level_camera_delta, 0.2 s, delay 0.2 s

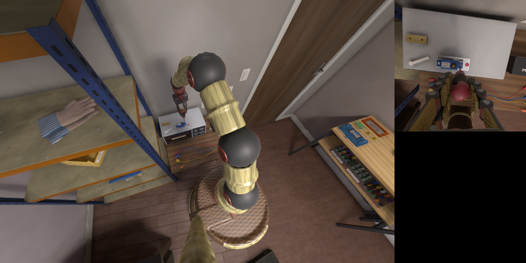R -106 802 613, 2 100 0, 89 -1 46, 29. Base. Camera 1004, 0 88 48, 100 0 0

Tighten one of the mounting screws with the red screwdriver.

R498484501500501501491 B500500500
